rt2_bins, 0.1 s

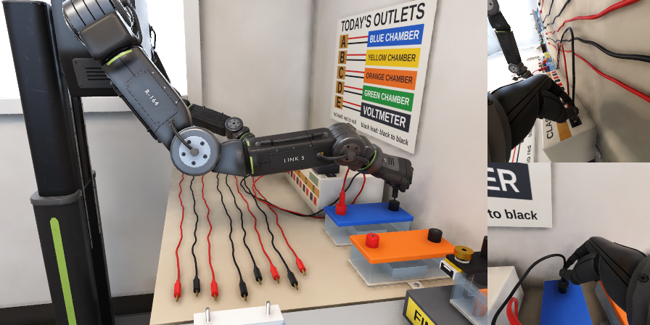R 693 -259 130, 41 49 -77, 87 -46 17, 0, tips 15 33 104, 14 49 105, 5 37 60, -9 34 53, -18 33 48. L 506 161 42, 80 -13 -58, 17 99 1, 0, tips 15 -31 104, 14 -48 105, 6 -37 60, -8 -34 53, -18 -33 48. Base. Camera 234 -935 410, 15 94 -30, 99 -15 0

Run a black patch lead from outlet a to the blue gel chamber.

0 128 128 125 128 128 128 255 128 129 128 128 127 127 128 128 127 128 128 128 128 128 127 131 128 128 128 128 128 255 128 126 128 128 129 127 128 128 127 128 128 128 128 128 128 128 128 128
